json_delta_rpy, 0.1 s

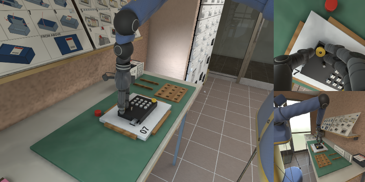R 660 -85 81, -1 0 -100, 47 -88 0, 23, tips 0 -23 177, 15 22 178, -15 22 178. Base. Camera 289 493 522, 41 -79 -46, -87 -49 6

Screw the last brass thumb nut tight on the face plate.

{"arm": {"position": {"x": -0.3, "y": -0.6, "z": -0.5}, "rotation": {"roll": 0.0, "pitch": 0.0, "yaw": 10.8}}}
